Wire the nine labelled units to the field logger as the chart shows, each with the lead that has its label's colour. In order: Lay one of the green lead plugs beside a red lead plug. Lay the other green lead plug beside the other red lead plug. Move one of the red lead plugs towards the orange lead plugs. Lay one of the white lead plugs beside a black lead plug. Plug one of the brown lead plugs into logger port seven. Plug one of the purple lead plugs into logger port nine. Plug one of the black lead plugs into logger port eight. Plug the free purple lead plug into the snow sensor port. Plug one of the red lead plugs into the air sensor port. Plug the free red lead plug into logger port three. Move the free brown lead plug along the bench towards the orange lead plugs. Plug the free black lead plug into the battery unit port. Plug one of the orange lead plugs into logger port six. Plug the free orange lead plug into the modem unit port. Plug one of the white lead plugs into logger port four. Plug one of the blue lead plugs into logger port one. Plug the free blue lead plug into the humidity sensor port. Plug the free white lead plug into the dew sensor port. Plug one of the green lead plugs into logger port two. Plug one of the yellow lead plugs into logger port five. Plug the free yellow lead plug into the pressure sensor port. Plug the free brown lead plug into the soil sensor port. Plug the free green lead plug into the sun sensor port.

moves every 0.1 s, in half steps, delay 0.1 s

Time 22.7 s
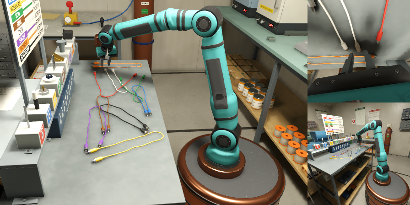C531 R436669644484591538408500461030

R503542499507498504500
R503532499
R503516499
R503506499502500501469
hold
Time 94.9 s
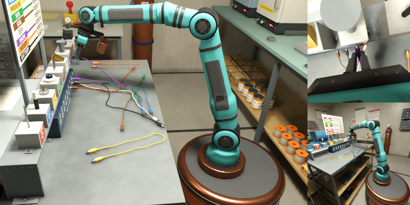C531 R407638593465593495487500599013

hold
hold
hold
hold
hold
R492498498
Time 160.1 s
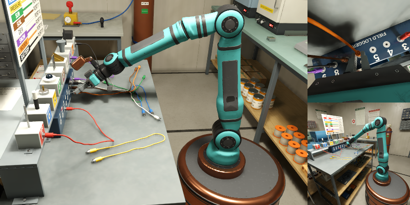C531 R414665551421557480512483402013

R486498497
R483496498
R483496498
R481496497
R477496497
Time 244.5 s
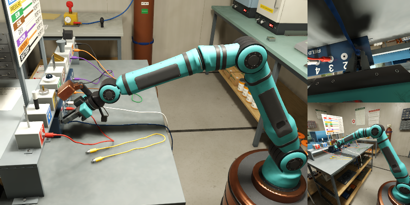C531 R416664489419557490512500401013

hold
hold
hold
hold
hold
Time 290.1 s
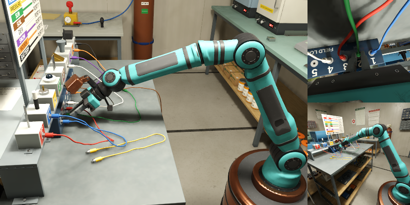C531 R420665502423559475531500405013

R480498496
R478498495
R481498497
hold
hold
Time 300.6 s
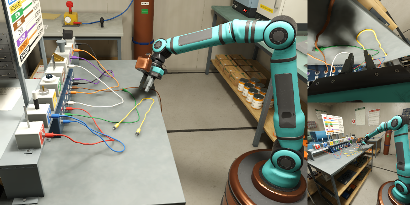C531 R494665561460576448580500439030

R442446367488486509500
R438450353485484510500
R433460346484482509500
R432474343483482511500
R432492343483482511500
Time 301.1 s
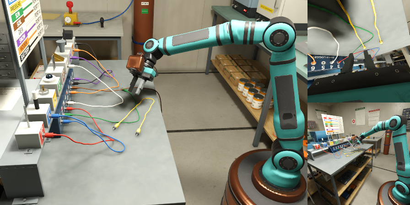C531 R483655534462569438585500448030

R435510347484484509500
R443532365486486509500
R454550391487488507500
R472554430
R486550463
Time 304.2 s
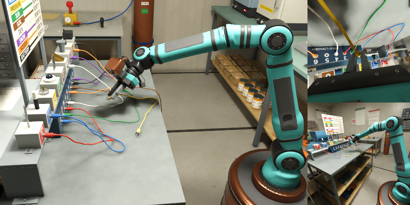C531 R459652522436560452559499419013

R388510610501584503500
R374540570502562501500
R371558537502538501500
R382560509
R394554498501508503500
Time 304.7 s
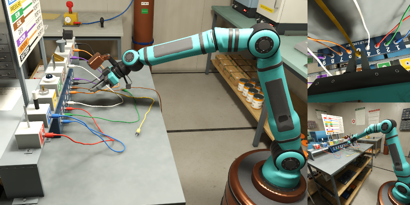C531 R434657540421560488515499401013

R412540494
R427530492501502503500
R446518491
R464510492
R480502494
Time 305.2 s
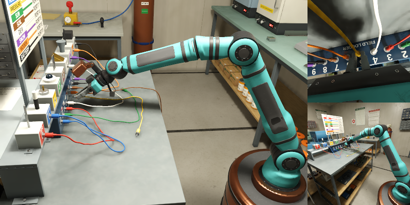C531 R418664539420559490512500401013

hold
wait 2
R500498500
R496498500
R492498498502500501500
R488498498
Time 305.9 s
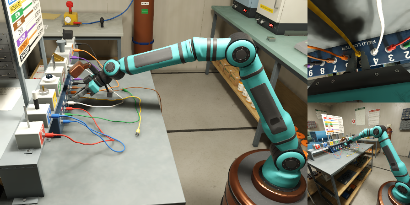C531 R415665539420559490512500401013

R486498497
R484496496
R482496495
R481496497
R478496495
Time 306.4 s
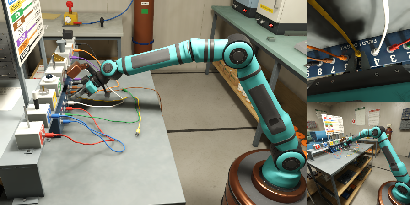C531 R412665539420559490512500401013

R475496496
R477498497
hold
hold
R489498499
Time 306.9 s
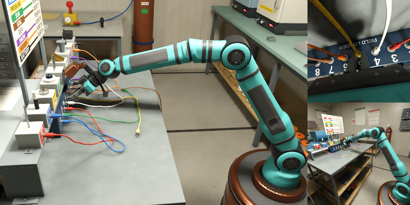C531 R410665538421561490513500401013

R496498498
R501498498
R505498498
hold
hold
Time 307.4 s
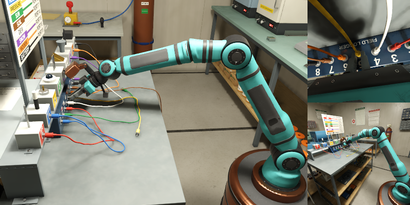C531 R411665538420559490512500401013

hold
hold
R503496499500500500518
hold
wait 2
R504496497
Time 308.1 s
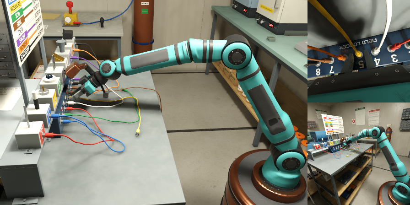C531 R411665538420559490512500401031

R514492499
R527484501
R548470503
R566456504500498500500
R580448502500496500500
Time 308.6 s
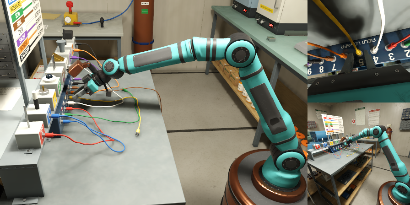C531 R414664539420559490512500401031

R588446497501492498500
R599446490499488497500
R611446476500478496500
R629452454502462492500
R641466428503442490500
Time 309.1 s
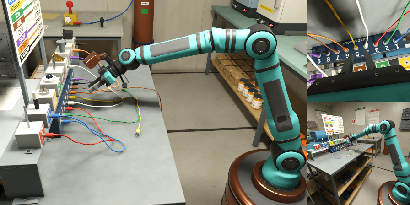C531 R436652537422560483521500402031

R643486402505426487500
R639502384508414486500
R634514372510406485500
R632522369512404486500
R630528368512402486500
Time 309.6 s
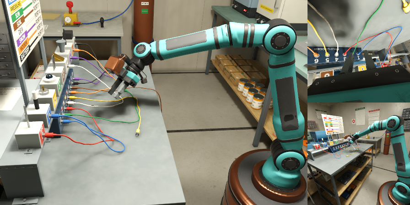C531 R465651516447568450570502428031

R626536372513406489500
R611548387512416491500
R591558406511430492500
R563560438507452495500
R534554466504472497500
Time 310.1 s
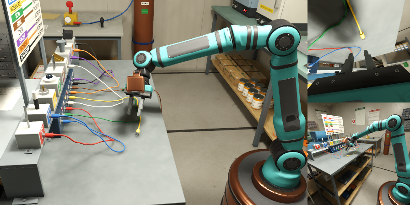C531 R489660493487576436598501481031

R515534485501488498500
R505516496
hold
hold
hold
R503512499500498500500
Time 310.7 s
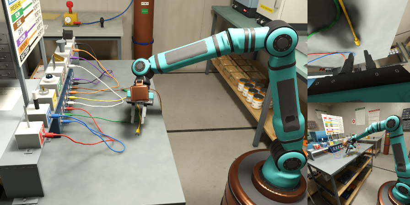C531 R491666490493576436599500489031

R503528499498498499500
R503546499
R503550499497498501500
R504544497
R503532499
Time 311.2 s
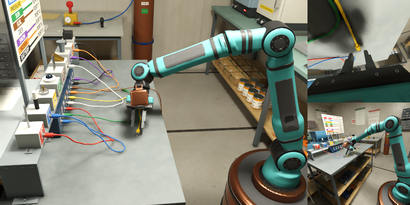C531 R492673490494576435600500490031

R503518499
R503506499500500500469
hold
hold
hold
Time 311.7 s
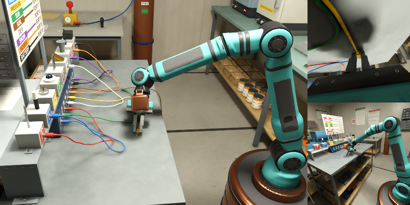C531 R492677490494575435600500491013

R502494501
R502476501
R502452501500502500500
R501412503500510500500
R500380504500518500500
R494352508500530500500
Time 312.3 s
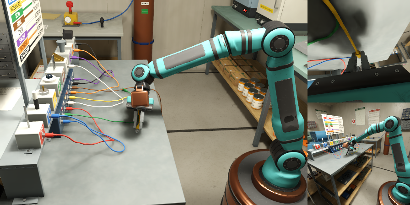C531 R492671490493575435599500489013

R488342509500542500500
R468342512500556500500
R449352514499570502500
R421376512501582503500
R396406508501588503500
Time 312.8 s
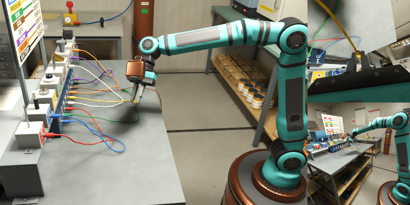C531 R488643492477576439593499463013

R371446499502588501500
R353484487502584501500
R345516476502576501500
R344534469501570503500
R346540465501560503500
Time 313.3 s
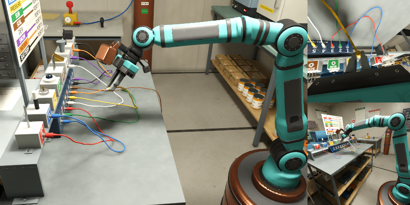C531 R460629492445577467550499413013

R350540467501552503500
R361532471502540501500
R380524479502528501500
R409512483502516501500
R437506491
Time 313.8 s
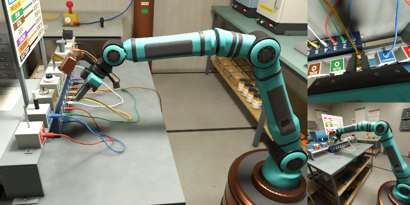C531 R430636485437577489516499401013

R466502495
R487498500
hold
hold
hold
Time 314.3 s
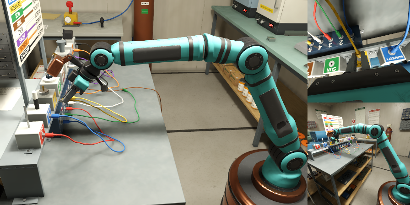C531 R421637484436577492513500401013

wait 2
R499498502500502504500
R496498503499504506500
R492500502
R488498501
R485498499
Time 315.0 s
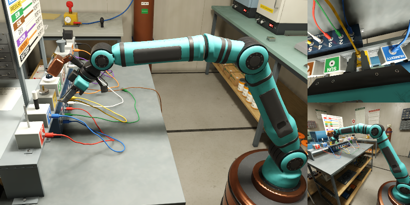C531 R421637484435575492512500401013

R483496498
R483496498
R481498497
R477498497
R474498497
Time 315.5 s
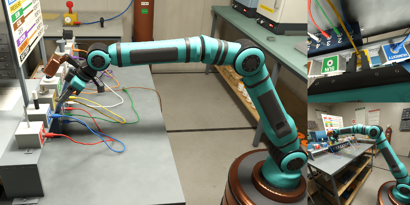C531 R418637484435576493511500401013

R474498497
hold
hold
hold
R491500500
R497500501
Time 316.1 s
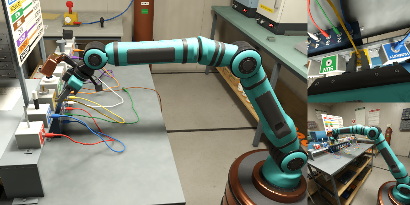C531 R416637484437577493511500401013

R504500502
R506498501
R508498502500500504500
R506498501
hold
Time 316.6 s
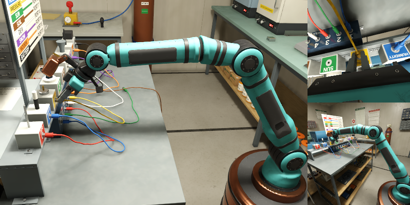C531 R416637484434575492511500401013

hold
hold
R504498502501500498518
hold
hold
hold
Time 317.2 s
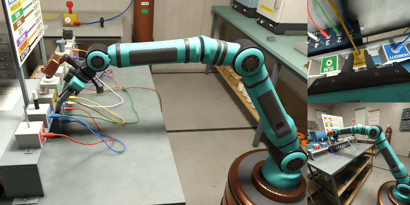C531 R417638484434575493511500401031

R504494500
R520484501
R542468507500498500500
R580454525500490496500
R611448546501480489507
R632454576504466480500
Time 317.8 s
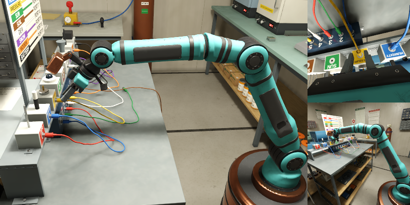C531 R422634485435575492513500401031

R638468594505456473500
R636484610510448469500
R636494614514442466500
R637500617516438466500
R637506617522436464500
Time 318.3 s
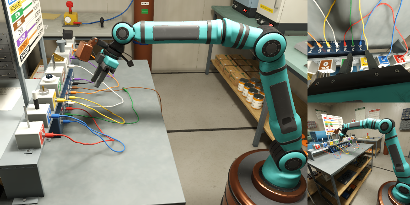C531 R450628504453586479542501409038

R637510617525436466500
R638512615530436466500
R639516613533434468500
R640520612538432471500
R640528612541432474500
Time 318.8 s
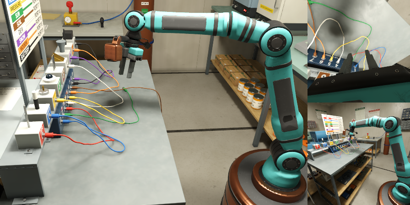C531 R478630529484597482579501439038

R639534609546430477500
R637544608551430482500
R634554606552428487500
R628570600556428494500
R616586597556428498500
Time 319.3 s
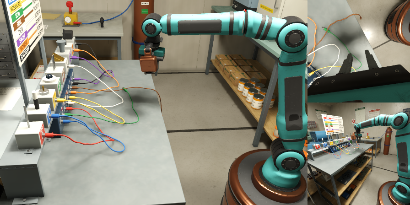C531 R507639553500599511599501486038

R599606587555432503500
R581624578553436508500
R559642564548442512500
R541654551542448516500
R522662539537456515500
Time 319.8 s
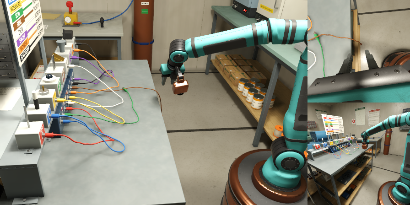C531 R527662571483588545594500534038

R509664530532462517500
R502650517524468515500
R499634511518474512500
R497620505515480510500
R495614504513484509500
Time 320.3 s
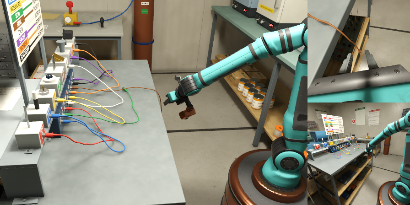C531 R529694578461573555581500558038

R496606503510488510500
R497592501509490509500
R499574497508492506500
R499554497504494505500
R499534497503496504500
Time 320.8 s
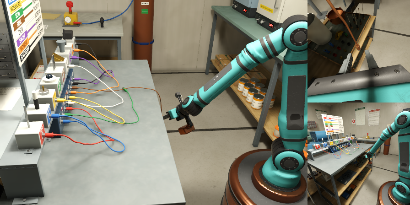C531 R528716579451566557576500565038

hold
hold
hold
hold
R494500511503500499500
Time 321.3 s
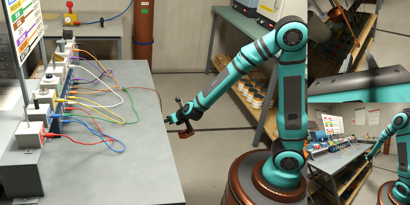C531 R528721579449564557575500566038

R485502524504500500500
R475504534506500501500
R471504537
R474500531
R481498524502500501462
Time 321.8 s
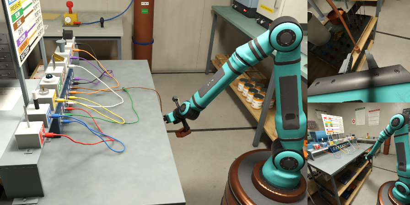C531 R524722584449563559575499567038

hold
R495498504
R500496500
R501492498
R505474498498500499500
